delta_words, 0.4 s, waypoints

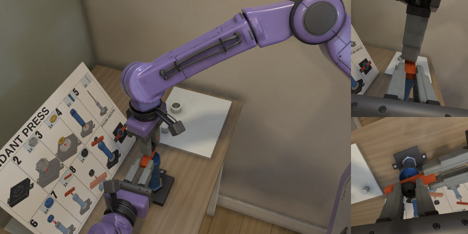R -67 666 504, 0 100 0, -49 0 -87, 24. L -80 689 461, 29 9 95, 96 0 -29, 19. Base. Camera 871, 0 74 67, 100 1 0

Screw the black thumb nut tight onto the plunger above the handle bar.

R right 0 cw 57 close 24 L right 0 close 19 B500500500
